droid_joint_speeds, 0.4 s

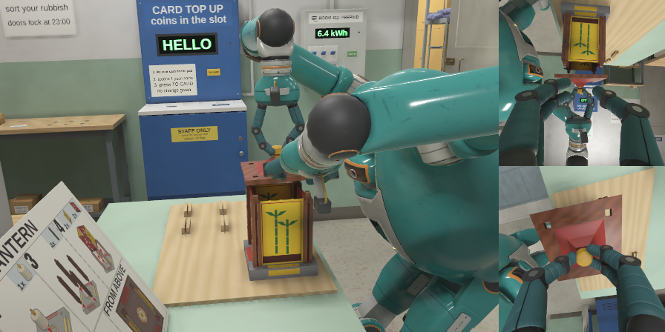R joints 143 28 -76 89 119 -92 103, 371 113 263, -1 0 -100, 99 -16 -1, 14, tips 0 -15 144, 12 15 146, -12 17 146. L joints 95 123 -75 113 -10 72 -1, 372 294 259, 2 -87 -50, 100 2 0, 31, tips 0 25 145, 12 -24 147, -12 -24 147. Torso joints 387. Base. Camera 512 952 464, -9 -96 -27, -99 10 -3

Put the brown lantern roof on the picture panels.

[0.01, -0.13, -0.04, -0.14, -0.01, 0.02, 0.00, 1.00, 0.000, 0.000, 0.000, 0.000, 0.000, 0.000, 0.000, 0.000, 0.000, 0.00, 0.00, 0.00, 0.00, 0.00, 0.00, 0.00, 0.75, 0.000, 0.000, 0.000, 0.000, 0.000, 0.000, 0.000, 0.000, 0.000, 0.000, 0.000, 0.000, 0.000]
